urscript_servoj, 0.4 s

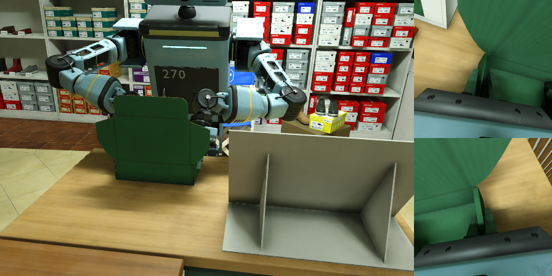R joints 98 33 -101 108 32 -73 90, 558 -128 27, 65 -2 -76, -2 -100 1, 9. L joints 78 30 -74 107 27 -79 74, 563 96 46, 64 -8 -76, -1 -99 10, 24. Torso joints 456. Base. Camera 1448 227 494, -92 -9 -37, -11 99 2
servoj([1.7099, 0.5749, -1.7680, 1.8858, 0.5579, -1.2741, 1.5794]) # right
rq_move(233) # right
servoj([1.3670, 0.5287, -1.2829, 1.8746, 0.4734, -1.3832, 1.2999]) # left
rq_move(200) # left
set_torso([0.456])
set_base([0.000, 0.000, 0.0000])

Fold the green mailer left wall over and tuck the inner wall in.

servoj([1.7006, 0.5702, -1.7758, 1.8869, 0.5135, -1.2736, 1.5980]) # right
rq_move(237) # right
servoj([1.3692, 0.5015, -1.3369, 1.8586, 0.3791, -1.4348, 1.2923]) # left
rq_move(231) # left
set_base([0.000, 0.000, -0.0002])
